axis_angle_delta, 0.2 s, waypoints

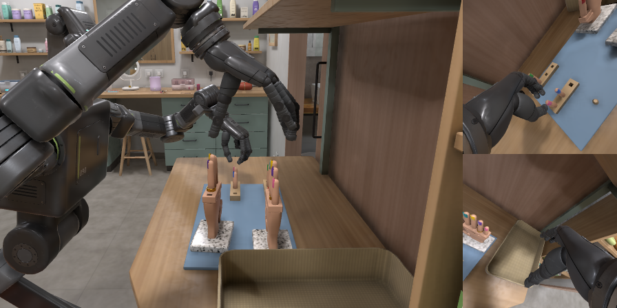R 521 -297 344, 1 -1 -100, 100 -1 1, 96, tips 15 -12 123, 21 106 124, 4 106 125, -13 107 122, -28 104 102. L 477 264 113, 0 -2 -100, -93 37 0, 20, tips 15 -30 124, 24 -65 125, 6 -66 125, -10 -40 65, -21 -39 59. Camera 513 -839 475, -4 95 -30, 100 4 -1

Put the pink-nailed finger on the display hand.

right position: 0.0 0.0 0.0
left position: 0.0 0.0 -0.4; rotation: 0.80 -0.45 -0.40 1.2; gripper: 2.5; thumb: 0.0 0.3 0.1; index: 0.0 -0.2 0.1; middle: 0.0 -0.1 0.1; ring: 0.0 0.0 0.1; little: 0.0 0.0 0.1
